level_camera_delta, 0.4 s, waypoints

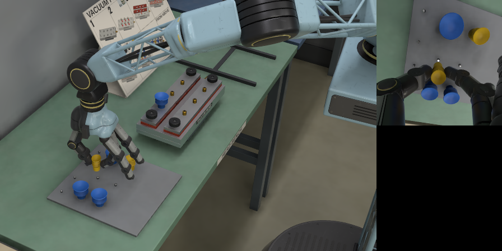R -185 1076 1203, 2 100 -1, 97 -2 -23, 19, tips 0 -24 175, 30 107 171, 0 18 177, -30 99 175. Base. Camera 1144, 3 62 78, 100 -5 0

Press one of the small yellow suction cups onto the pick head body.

R519418529501500500486t500505498i500495503m500490497r500496501 B500500500
